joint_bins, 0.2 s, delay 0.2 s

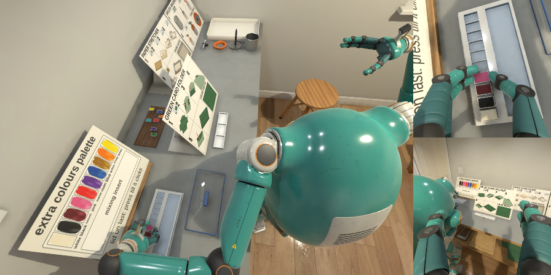R joints 36 56 39 129 139 -77 64, 293 -199 388, 3 99 -11, 99 -1 12, 126, tips 0 -75 146, 12 74 147, -12 74 147. L joints -44 31 77 83 100 -98 -15, -53 660 34, 48 -17 -86, -56 -82 -15, 20, tips 0 20 145, 12 -14 145, -12 -21 147. Torso joints 431. Base. Camera -211 409 847, 54 -5 -84, -19 -98 -7

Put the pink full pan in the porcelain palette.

128 128 128 128 128 128 128 255 128 128 128 128 128 128 128 128 128 128 128 128 128 128 128 128 45 128 132 129 128 127 128 128 122 130 128 128 128 128
